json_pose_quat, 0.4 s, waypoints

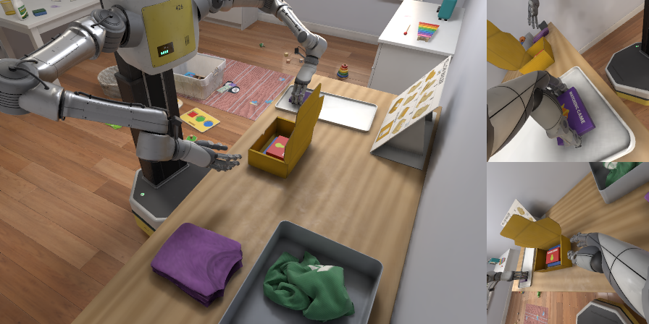R 516 -184 947, -35 90 -26, 84 18 -51, 39, tips 26 88 116, 34 139 119, 6 148 126, -22 140 120. L 428 443 782, 0 0 -100, -25 97 0, 95, tips 9 7 133, 25 -104 135, 7 -105 135, -11 -105 131. Base. Camera 1130 -756 1633, -48 55 -68, 75 66 0
{"right": {"position": [0.516, -0.184, 0.947], "rotation": [0.576, -0.611, -0.507, -0.193], "gripper": 0.039, "thumb": [0.026, 0.088, 0.116], "index": [0.034, 0.139, 0.119], "middle": [0.006, 0.148, 0.126], "ring": [-0.022, 0.140, 0.120]}, "left": {"position": [0.428, 0.443, 0.782], "rotation": [0.002, 0.124, -0.992, 0.001], "gripper": 0.095, "thumb": [0.009, 0.007, 0.133], "index": [0.025, -0.104, 0.135], "middle": [0.007, -0.105, 0.135], "ring": [-0.011, -0.105, 0.131]}, "base": [0.000, 0.000, 0.000]}

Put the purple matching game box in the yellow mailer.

{"right": {"index": [0.034, 0.138, 0.120], "middle": [0.006, 0.147, 0.126]}, "left": {"position": [0.440, 0.418, 0.840], "rotation": [0.002, 0.120, -0.993, 0.001], "gripper": 0.080, "thumb": [0.009, -0.016, 0.135], "index": [0.024, -0.092, 0.136], "middle": [0.007, -0.098, 0.135], "ring": [-0.011, -0.099, 0.132]}}
